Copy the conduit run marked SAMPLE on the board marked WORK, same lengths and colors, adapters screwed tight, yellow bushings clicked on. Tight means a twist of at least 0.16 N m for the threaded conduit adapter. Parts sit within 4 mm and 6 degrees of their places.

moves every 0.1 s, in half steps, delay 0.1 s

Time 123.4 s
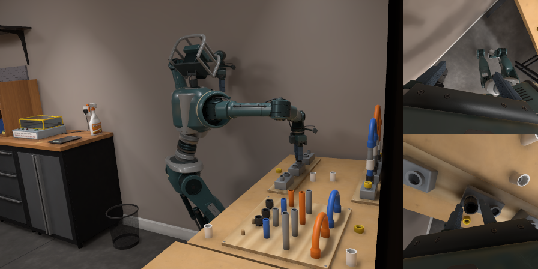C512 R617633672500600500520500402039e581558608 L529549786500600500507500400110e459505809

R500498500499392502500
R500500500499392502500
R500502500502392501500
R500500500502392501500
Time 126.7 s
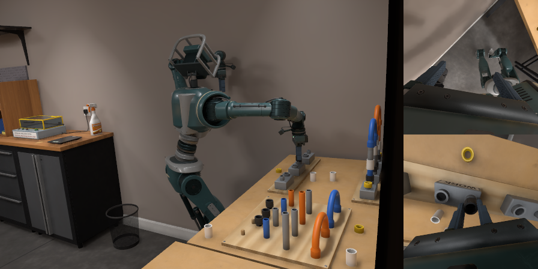C512 R617633672500600500521500598028e581558608 L529549785500600500507500400110e459506809

R500500500500608500500
R500500500500608500500
R500500500500608500500
R500500500500608500500
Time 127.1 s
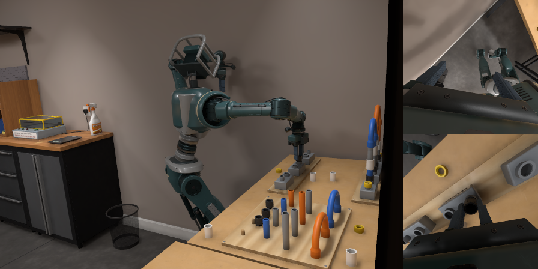C512 R617633672500600500584500554028e581558608 L529549786500600500507500400110e459506809

R500500500498610499500
R500500500498610499500e501496503
R500500500500608500500
R500500500498608499500
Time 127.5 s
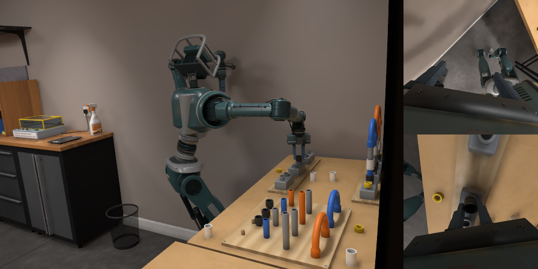C512 R617633672500600500598500478028e581558608 L529549785500600500507500400110e459506809

R500500500498608499500
R500500500501608498500e500496500 Le500502500
R500500500499610497500
R500500500498610499500
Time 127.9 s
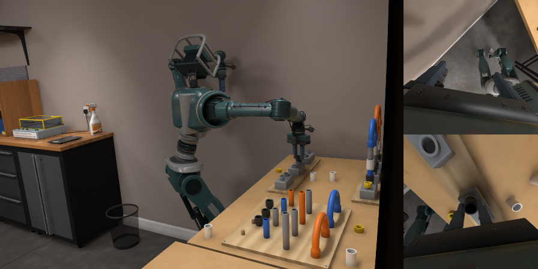C512 R617633672500600501554501416028e581558608 L529549785500600500507500400110e459506809

R500500500498608499500
R500500500498608499500e501498503
R500500500498608499500
R500500500498608499500
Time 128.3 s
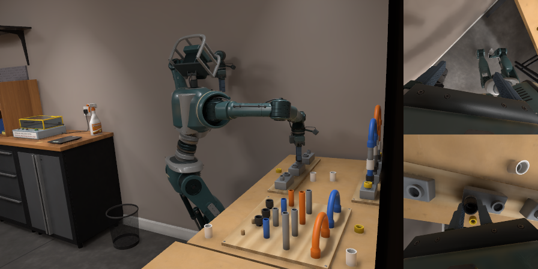C512 R617633672500600501478501402028e581558608 L529549785500600500507500400110e459506809

R500500500498608499500e499498502
R500500500498610499500
R500500500498610499500
R500500500498608499500e502496505
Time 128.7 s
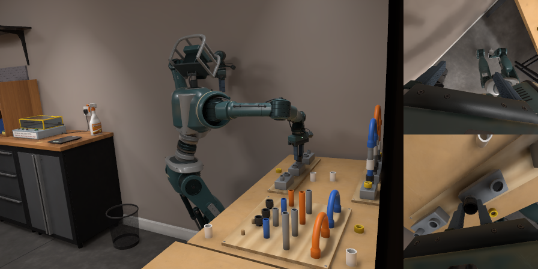C512 R617633672500600501415500447028e581558608 L529549786500600500507500400110e459506809

R500500500500592500500
R500500500500552500500
hold
hold
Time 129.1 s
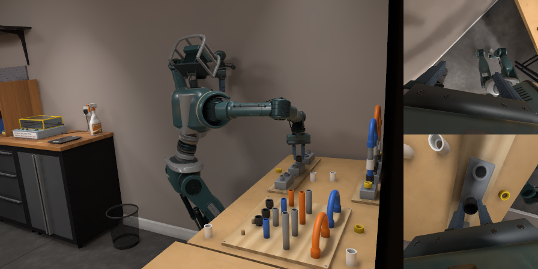C512 R617633672500600501400500505028e581558608 L529549786500600500507500400110e459506809

R500500500500500500510
hold
hold
hold
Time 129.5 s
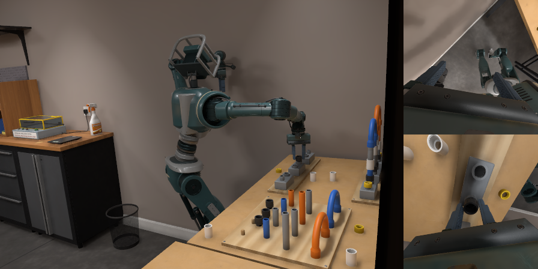C512 R617633672500600501400500506039e581558608 L529549786500600500507500400110e459506809

R500500500500498500500
R500500500500466500500
R500500500500422500500
R500500500500398500500
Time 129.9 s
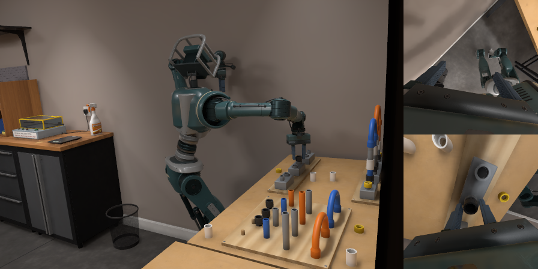C512 R617633672500600501401500489038e581558608 L529549786500600500507500400110e459506809

R500500500498392499500
R500500500498392499500e502496505
R500500500499392502500
R500500500499392502500
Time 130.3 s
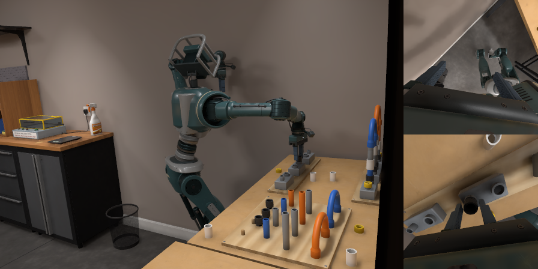C512 R617633672500600500437500422038e581558608 L529549785500600500507500400110e459506809

R500502500500390500500
R500500500502390501500
R500500500502392501500e500496500 Le500502500
R500500500500392500500
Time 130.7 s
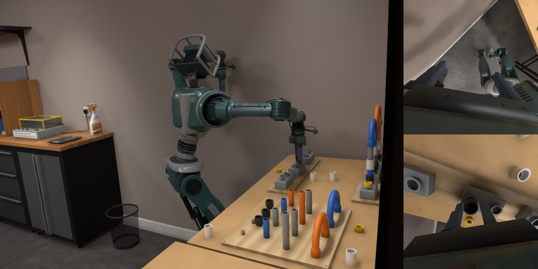C512 R617633672500600500511500401038e581558608 L529549786500600500507500400110e459505809

R500500500500392500500
R500500500500392500500
R500500500500392500500
R500500500500392500500e499496502
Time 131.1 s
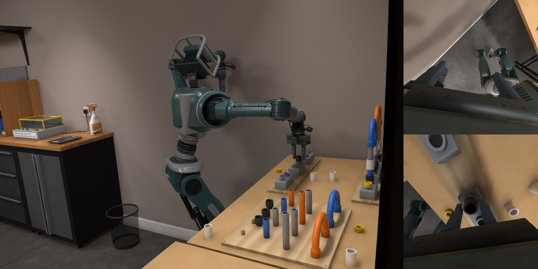C512 R617633672500600500578500437038e581558608 L529549785500600500507500400110e459506809

R500500500500392500500
R500500500500392500500
R500500500499392502500
R500500500499390502500
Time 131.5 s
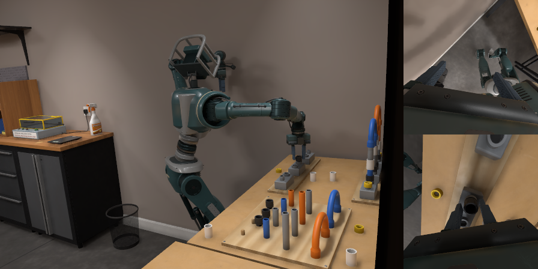C512 R617633672500600500599500511038e581558608 L529549786500600500507500400110e459506809

R500500500500390500500e501498503
R500500500500392500500
R500500500500392500500
R500502500500392500500
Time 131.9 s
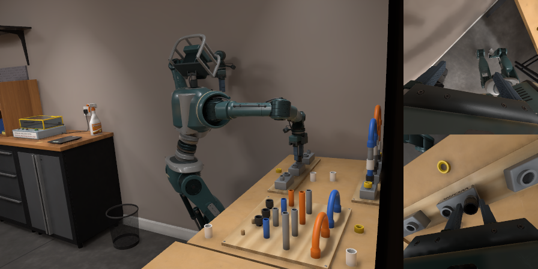C512 R617633672500600500562500578038e581558608 L529549785500600500507500400110e459506809

R500500500500392500500e499496502
R500500500499392502500
R500500500499392502500
R500500500500392500500
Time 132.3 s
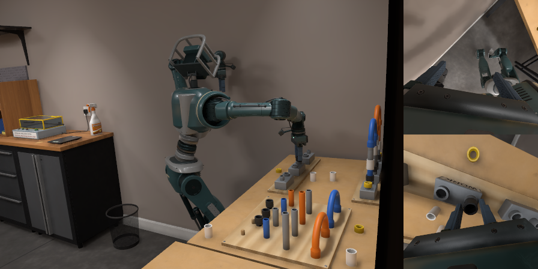C512 R617634672500600500489500599038e581558609 L529549786500600500507500400110e459506809

R500500500500394500500
R500500500500426500500
R500500500500468500500
hold
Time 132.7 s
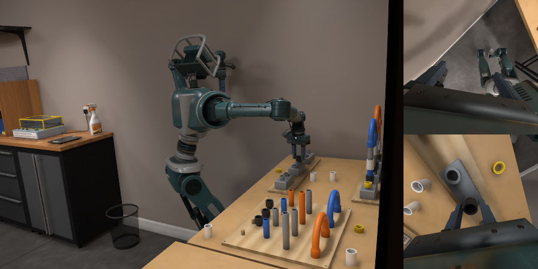C512 R617633672500600500433500574038e581559608 L529549786500600500507500400110e459506809

hold
R500500500500500500461
hold
hold
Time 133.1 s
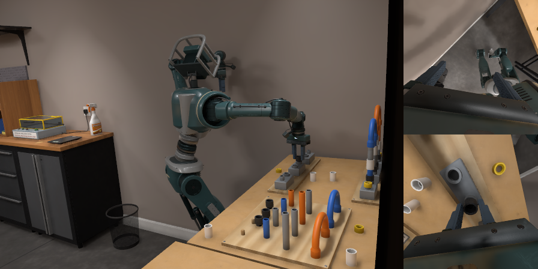C512 R617633672500600500432500573031e581559608 L529549786500600500507500400110e459506809

hold
R500500500500504500500
R500500500500536500500e501496503
R500500500500578500500
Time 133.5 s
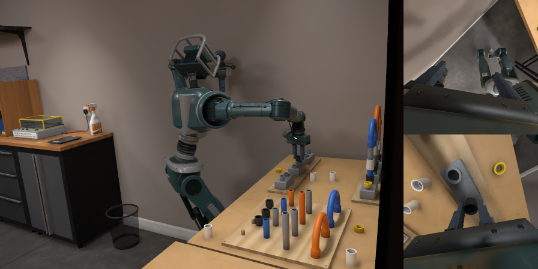C512 R617633672500600500435500576029e581559608 L529549785500600500507500400110e459506809

R500500500500602500500
R500500500500608500500e499498502
R500500500500608500500
R500500500500608500500
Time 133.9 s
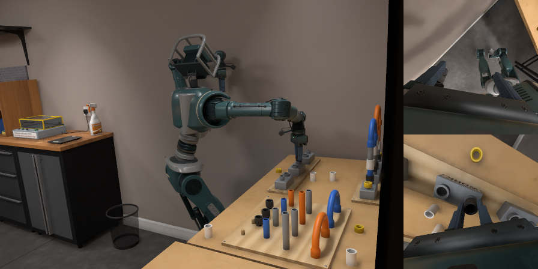C512 R617634672500600500501500600029e581558608 L529549786500600500507500400110e459506809

R500500500500608500500
R500500500501610498500e500496500 Le500502500
R500500500501610498500
R500500500500608500500
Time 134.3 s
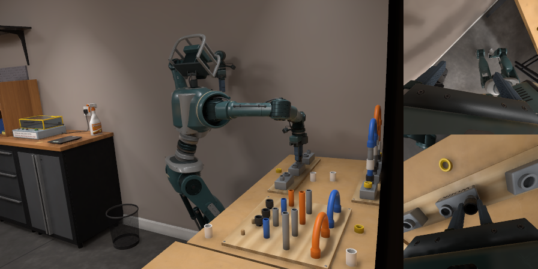C512 R617634672500600500572500569029e581558608 L529549786500600500507500400110e459506809

R500500500500608500500
R500500500498608499500
R500500500498608499500e499496502
R500500500499608497500
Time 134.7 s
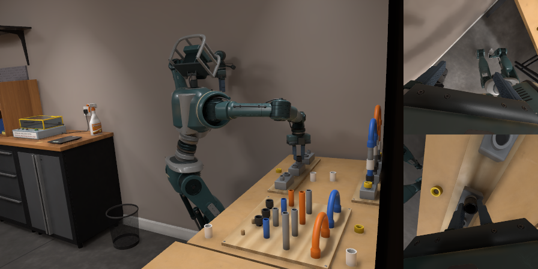C512 R617634672500600500600500498029e581559608 L529549785500600500507500400110e459506809

R500500500498610499500
R500500500500610500500e500498500 Le500502500
R500500500499608497500
R500500500498608499500
